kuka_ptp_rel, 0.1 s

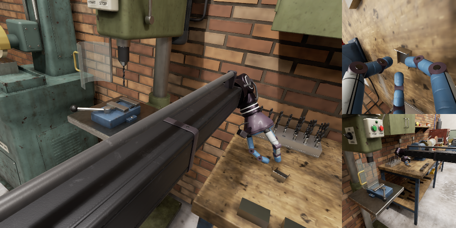R joints 46 272 278 -42 -98 -46, 591 -807 65, -57 -36 -73, 82 -18 -55, 26, tips 0 -21 147, 18 10 147, -18 11 147. Torso joints 645. Camera 195 -340 436, 86 -25 -45, -23 -97 10

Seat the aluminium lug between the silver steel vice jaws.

PTP_REL {A1 0.30, A2 -0.3, A3 -0.3, A4 0.91, A5 0.13, A6 -0.29}
GRIP(26.4)
